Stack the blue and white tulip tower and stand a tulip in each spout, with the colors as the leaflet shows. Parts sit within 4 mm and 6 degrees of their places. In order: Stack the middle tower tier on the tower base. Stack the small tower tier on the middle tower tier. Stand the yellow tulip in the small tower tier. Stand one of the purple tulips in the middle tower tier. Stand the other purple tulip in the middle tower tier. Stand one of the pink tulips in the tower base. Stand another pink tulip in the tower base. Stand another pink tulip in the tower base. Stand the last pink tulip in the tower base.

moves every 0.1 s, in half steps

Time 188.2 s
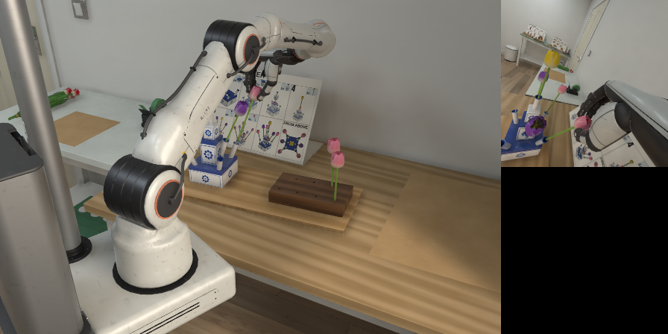C529 R505642625468594514445470578025t521543676i533588677m509590678r485561579l469560572e492573508

R490520494498500501500
R491526496499500503500
R491532500498500505500
R495532503497500506500
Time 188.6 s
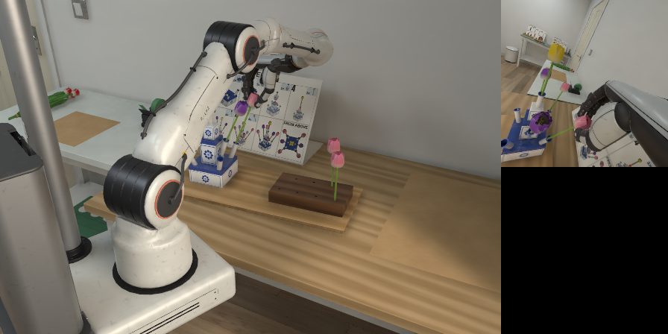C529 R503648625466593513446470579025t521543676i533588677m509590678r485561579l469560572e493574509

R497528502497500506500
R497524499498500505500
R498516497
R498512497499500503500
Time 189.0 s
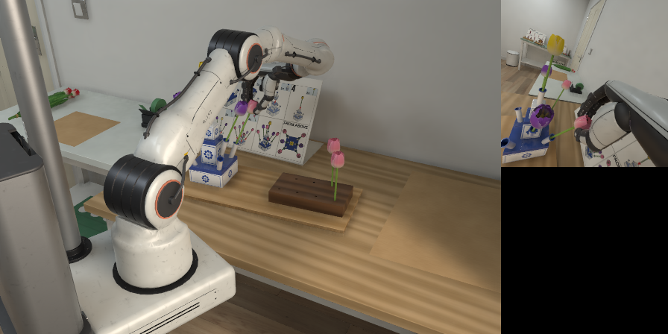C529 R502654626463592511447469579025t521543676i533588677m509591678r485561579l469560572e494578511

R498504497
hold
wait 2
Rt500506499i500498500m500496499
Rt500502500i500499500m500499500
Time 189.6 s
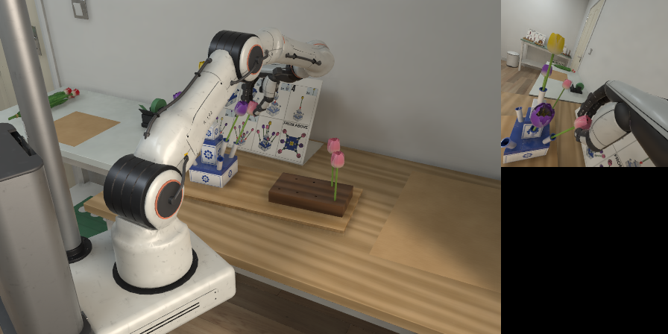C529 R502655626462592510447469579025t521543676i533588677m509591678r485561579l469560572e494579511

Rt500499500i500501500m500501500
Rt500499500m500501500
Rt500498500i500502500m500502500
Rt500498500i500503500m500502500
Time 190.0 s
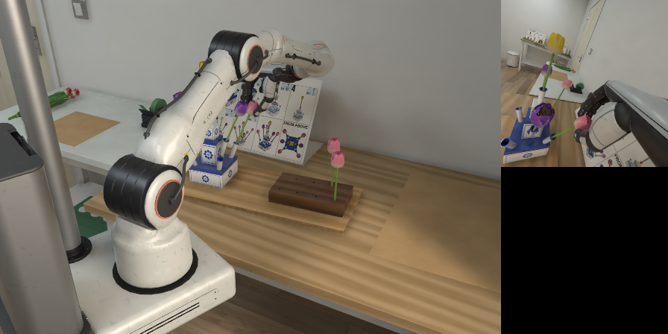C529 R502655626462592510447469579029t521541676i533589677m509593678r485561579l469560572e494579511

Rt500497500i500504500m500503500
Rr500499502l500499502
Rt501498500i500503500m500502500l500500504
Rr500497508l500498505
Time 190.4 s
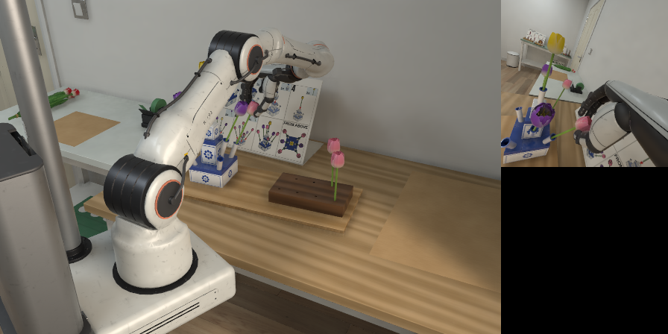C529 R502655626462592510447469579035t521538676i533594677m509596678r486560581l468559574e494579511

Rt501499500i500502501r500498506l501497508
Rt500499500r500499504l501498505
Rr501498505
Rl501500502
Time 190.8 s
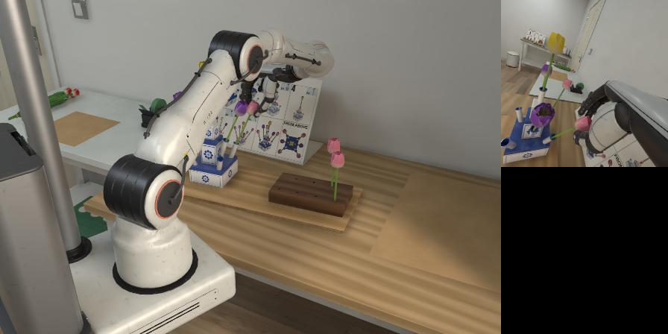C529 R502655626462592510447469579037t521537676i533596678m509596678r486557588l469557581e494579511

Rr500499504l501500502
R501494497t500497500i500503500m500503500r500500503
R510478501t500495500i500505500m500505500l500499502
R520462503r500501502
